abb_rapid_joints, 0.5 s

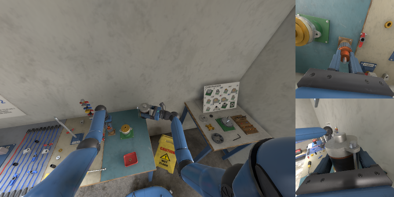R joints 8 12 86 82 -69 99, 616 -85 308, 49 87 -9, 87 -50 0, 75. L joints 2 41 41 0 -82 -1, 655 231 116, 0 0 -100, -1 100 0, 27. Torso joints 790. Base. Camera 113 -15 939, 70 -13 -70, -19 -98 0
T_ROB_R: MoveAbsJ [8.3,11.6,85.6,82.0,-69.5,99.4], vmax, fine, tool0;
T_ROB_R: g_MoveTo 75.2;
T_ROB_L: MoveAbsJ [1.6,40.9,40.8,0.2,-81.7,-1.2], vmax, fine, tool0;
T_ROB_L: g_MoveTo 26.7;
Set_torso [789.6];
Set_base [0.0,0.0,0.0];

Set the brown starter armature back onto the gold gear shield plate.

T_ROB_R: MoveAbsJ [8.5,11.2,86.3,82.4,-69.6,99.4], vmax, fine, tool0;
T_ROB_R: g_MoveTo 65.2;
T_ROB_L: MoveAbsJ [1.1,37.8,54.9,0.2,-92.5,-0.6], vmax, fine, tool0;
T_ROB_L: g_MoveTo 0.4;
Set_base [0.0,-0.1,0.0];
